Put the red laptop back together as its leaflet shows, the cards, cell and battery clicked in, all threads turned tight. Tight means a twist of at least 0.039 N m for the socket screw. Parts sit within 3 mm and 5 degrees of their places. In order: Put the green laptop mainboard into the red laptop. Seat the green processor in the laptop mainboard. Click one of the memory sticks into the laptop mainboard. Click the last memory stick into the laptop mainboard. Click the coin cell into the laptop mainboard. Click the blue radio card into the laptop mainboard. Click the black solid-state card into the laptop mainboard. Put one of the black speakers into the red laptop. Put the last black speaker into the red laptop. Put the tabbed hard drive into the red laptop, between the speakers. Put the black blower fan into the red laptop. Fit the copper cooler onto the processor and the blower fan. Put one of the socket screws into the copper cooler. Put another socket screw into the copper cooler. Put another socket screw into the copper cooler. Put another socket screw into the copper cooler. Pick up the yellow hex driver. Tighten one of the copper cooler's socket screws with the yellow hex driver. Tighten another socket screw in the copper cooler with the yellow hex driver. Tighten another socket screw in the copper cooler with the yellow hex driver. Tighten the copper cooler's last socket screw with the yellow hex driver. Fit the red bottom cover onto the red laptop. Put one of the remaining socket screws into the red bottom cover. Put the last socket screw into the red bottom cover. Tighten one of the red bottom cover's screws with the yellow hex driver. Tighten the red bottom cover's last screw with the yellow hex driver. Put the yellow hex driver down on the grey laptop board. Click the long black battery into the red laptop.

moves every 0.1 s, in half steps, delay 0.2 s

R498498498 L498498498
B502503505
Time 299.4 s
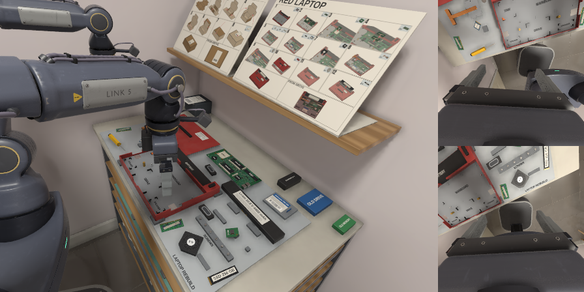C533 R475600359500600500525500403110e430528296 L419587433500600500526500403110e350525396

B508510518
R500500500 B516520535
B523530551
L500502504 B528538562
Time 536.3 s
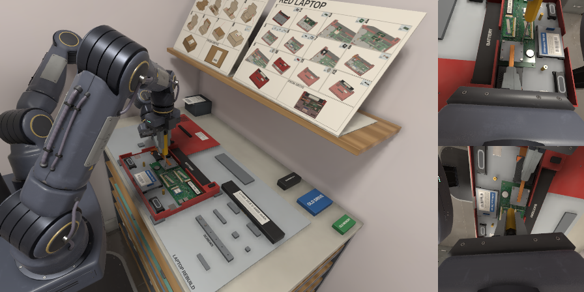C533 R462623426501600500545500590016e458533354 L456646446541570442419500442000e366561482

R500500496500376500500
R500500496500376500500
R500500496500374500500
R500500496500374500500
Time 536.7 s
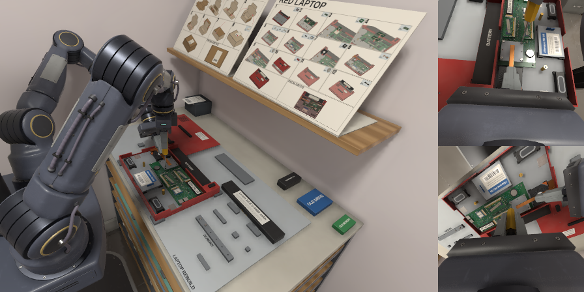C533 R462623425500600500459500591016e465536352 L456646446541570442419500442000e366561482

R500502496500386500500
R500506498500428500500
R500508498500470500500
hold
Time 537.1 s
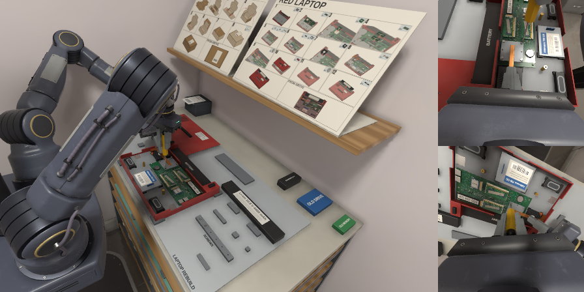C533 R462624425500600500407500538016e470540351 L456646446541570442419500442000e366561482

hold
R500502498500548500500
R498502498500596500500
R498502498500622500500
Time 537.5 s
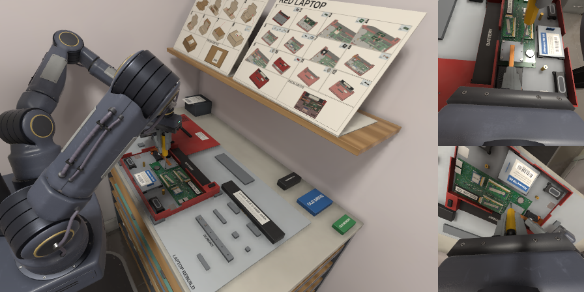C533 R462625425500600500410500544016e470540351 L456646446541570442419500442000e366561482

R498502500500622500500
R500502500500624500500
R500502500500620500500
R500502498502620500500
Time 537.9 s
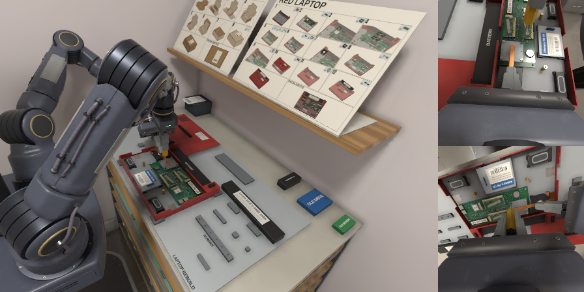C533 R462625425500600500476500597016e464536353 L456646446541570442419500442000e366561482

R500502498502620500500
R500502500500624500500
R502502500500622500500
R502502500500622500500
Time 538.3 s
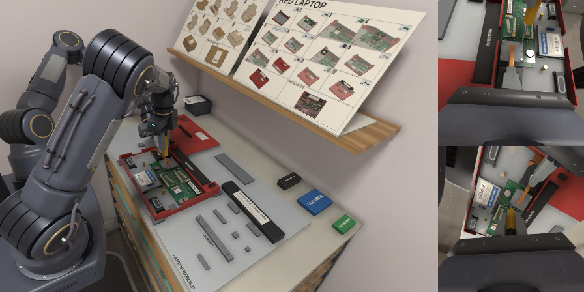C533 R462625426500600500557500582016e458533354 L456646446541570442419500442000e366561482

R502502498502620500500
R502502498500622500500
R502502498500622500500
R502502498500622500500
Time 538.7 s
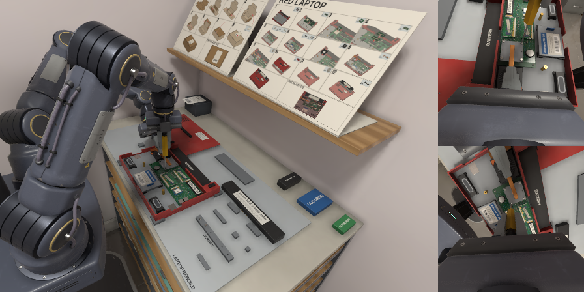C533 R462625426500600500600500509016e451531356 L456646446541570442419500442000e366561482

R502502496500624500500
R502502496500622500500
R502502496500622500500
R502502496500624500500
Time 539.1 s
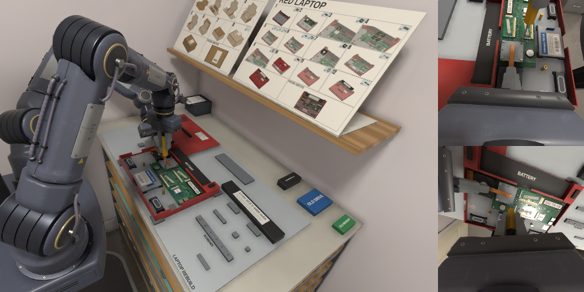C533 R463625426500600500572500431016e445530358 L456646446541570442419500442000e366561482

R500502496500622500500
R500502496500620500500
R500502496500620500500
R500502496500622500500
